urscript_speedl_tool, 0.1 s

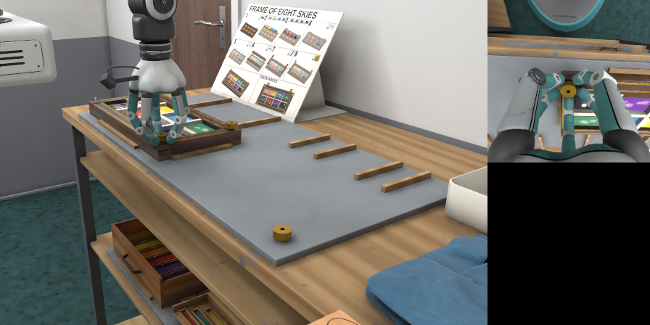R -164 306 963, 0 100 0, 31 0 95, 32, tips 0 -25 146, 23 -8 146, 14 19 147, -14 19 146, -23 -7 146. Base. Camera 369, 0 36 93, 100 0 0

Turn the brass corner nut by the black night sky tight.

speedl(in_tool([0.000, 0.000, 0.000, 0.01, 0.01, -1.97]), a=5)
rq_move(202)
set_thumb([0.000, 0.000, 0.000])
set_index([0.000, 0.000, 0.000])
set_middle([0.000, 0.000, 0.000])
set_ring([0.000, 0.000, 0.000])
set_little([0.000, 0.000, 0.000])
set_base([0.000, 0.000, 0.00])
